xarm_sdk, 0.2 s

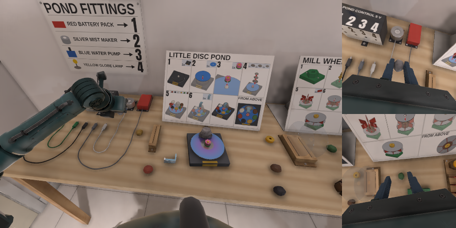R 501 -549 120, 49 7 -87, 15 -99 1, 45. L 534 263 97, 62 3 -78, 4 -100 -1, 26. Base. Camera 113 10 467, 75 9 -66, 12 -99 0
right.set_servo_cartesian([500.9, -549.4, 120.0, 179.6, -29.4, 8.6])
right.set_gripper_position(346)
left.set_servo_cartesian([534.0, 263.4, 96.5, -179.3, -38.6, 1.7])
left.set_gripper_position(199)
base.move(0.0, 0.0, 0.0)

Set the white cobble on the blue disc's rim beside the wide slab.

right.set_servo_cartesian([501.0, -549.3, 119.9, 179.7, -29.4, 8.6])
left.set_servo_cartesian([523.2, 209.7, 96.0, -179.4, -38.4, -3.8])
left.set_gripper_position(2)
